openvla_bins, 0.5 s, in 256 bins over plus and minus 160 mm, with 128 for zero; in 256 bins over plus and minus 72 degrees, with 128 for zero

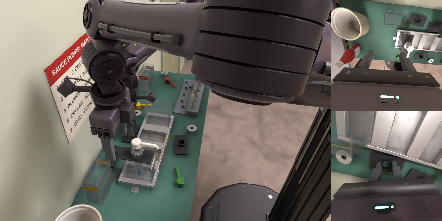R -131 71 971, 0 78 63, 17 62 -76, 27. L -112 73 603, -1 77 63, 20 -62 76, 69. Base. Camera 1434, 0 -77 -63

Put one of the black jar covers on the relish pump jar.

129 107 111 128 125 125 0 128 128 128 128 128 128 160 128 128 128
